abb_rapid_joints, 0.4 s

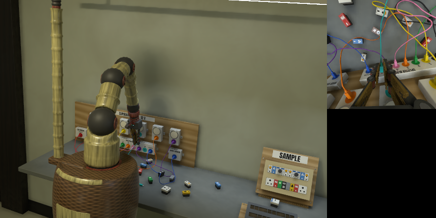R joints -14 43 28 71 -13 26 36, 748 152 148, 23 -5 -97, 18 98 0, 11. Torso joints 433. Base. Camera -1085 -675 968, 91 32 -27, 35 -93 8
MoveAbsJ [-14.0,43.1,27.9,70.7,-13.1,26.2,35.8], vmax, fine, tool0;
g_MoveTo 10.6;
Set_torso [433.1];
Set_base [0.0,0.0,0.0];

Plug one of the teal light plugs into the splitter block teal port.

MoveAbsJ [-10.5,47.3,28.7,70.3,-7.6,19.9,18.2], vmax, fine, tool0;
g_MoveTo 0.0;
